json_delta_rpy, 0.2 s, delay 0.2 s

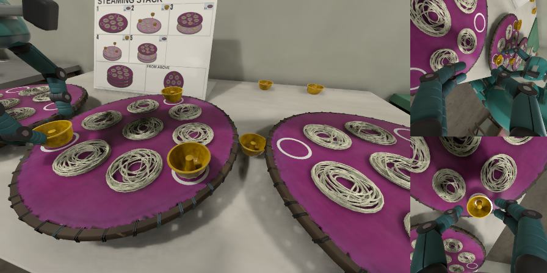R 366 224 867, 0 1 -100, -100 -9 0, 56, tips 0 -37 145, 12 36 146, -12 36 147. L 403 439 921, 0 -71 -71, -1 -71 71, 45, tips 0 31 146, 12 -30 147, -12 -30 147. Base. Head 0 38. Camera 189 0 974, 79 0 -62, 0 -100 0

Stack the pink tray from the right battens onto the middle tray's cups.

{"right": {"position": {"x": 0.0, "y": 0.1, "z": 2.0}, "grip": 0.45}}
